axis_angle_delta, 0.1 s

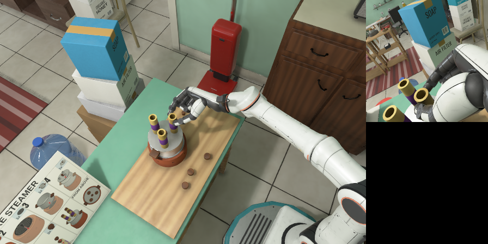R 702 -71 268, 41 73 -55, 87 -50 -1, 13, tips 22 43 176, 22 90 177, 9 64 89, -14 61 80, -31 59 72. Camera 356 289 1090, 32 -38 -87, -82 -57 -5

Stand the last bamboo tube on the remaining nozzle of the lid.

position: 0.0 0.0 -0.5; rotation: 0.36 0.90 -0.25 0.1; gripper: 0.0; thumb: 0.2 1.9 -0.5; index: 0.2 -1.5 -0.5; middle: 0.0 0.0 0.0; ring: 0.0 0.0 0.0; little: 0.1 0.0 0.0
